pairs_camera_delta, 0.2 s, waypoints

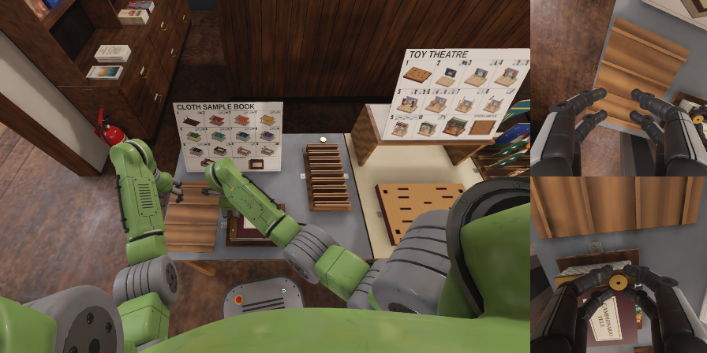R -117 119 831, 0 50 87, 9 -86 50, 13, tips 19 -15 146, 18 14 146, -18 15 147, -18 -14 147. L -335 75 773, -1 49 87, 95 -27 16, 34, tips 18 25 147, 18 -25 147, -18 -25 147, -18 25 146. Base. Head -10 60. Camera 1655, 0 -50 -87

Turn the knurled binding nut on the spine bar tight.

R: position x=+0 y=+1 z=+1 rotation rx=-0.1 ry=+1.4 rz=+2.3 grip=-13 thumb thumb_x=+0 thumb_y=+7 thumb_z=+0 index index_x=+0 index_y=-8 index_z=+0 middle middle_x=+0 middle_y=-8 middle_z=+0 ring ring_x=+0 ring_y=+8 ring_z=+0 | L: position x=+0 y=+0 z=+0 rotation rx=+0.1 ry=+0.2 rz=+0.5 grip=+1 thumb thumb_x=+0 thumb_y=+0 thumb_z=+0 index index_x=+0 index_y=+0 index_z=+0 middle middle_x=+0 middle_y=+0 middle_z=+0 ring ring_x=+0 ring_y=+0 ring_z=+0 | base forward=+0 left=-1 turn_left=+0.1 | head pan=+0.1 tilt=-0.3
